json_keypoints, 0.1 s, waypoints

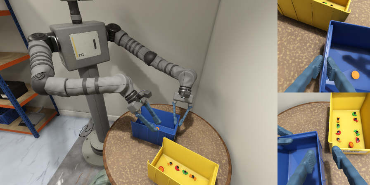R 739 37 169, 60 30 -74, 47 -88 1, 36. L 767 176 110, 28 -50 -82, -88 -48 0, 2. Camera 1058 -296 661, -67 50 -56, 61 79 -2
{"right": {"points": [667.7, 0.2, 258.1, 726.1, 61.3, 168.4, 752.3, 11.9, 169.2]}, "left": {"points": [733.1, 236.5, 208.4, 757.2, 171.0, 110.2, 776.4, 181.6, 110.3]}}

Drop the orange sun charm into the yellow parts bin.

{"right": {"points": [606.5, 48.5, 227.6, 644.0, 116.8, 132.1, 680.4, 74.3, 132.3]}, "left": {"points": [733.8, 237.4, 207.9, 758.2, 171.3, 110.3, 776.0, 181.0, 110.2]}}
